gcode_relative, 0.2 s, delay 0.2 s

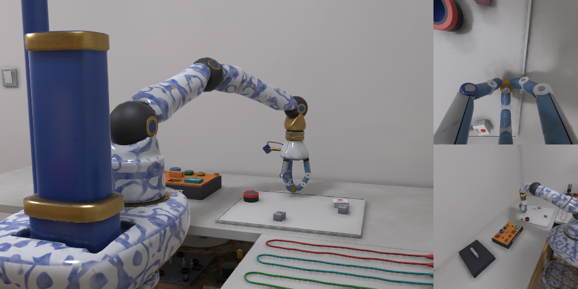R 588 -279 44, -1 1 -100, 86 -52 -1, 18, tips 0 -16 147, 15 10 147, -14 8 146. Base. Camera -862 -522 401, 93 32 -15, 33 -94 -1

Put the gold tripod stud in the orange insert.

G91 G1 X-2.0 Y44.3 Z12.2 A-0.3 B0.1 C0.9 S3.1
M100 (thumb) 0.0 1.0 -0.3
M100 (index) -0.6 -1.3 0.0
M100 (middle) 2.3 -0.5 -1.2
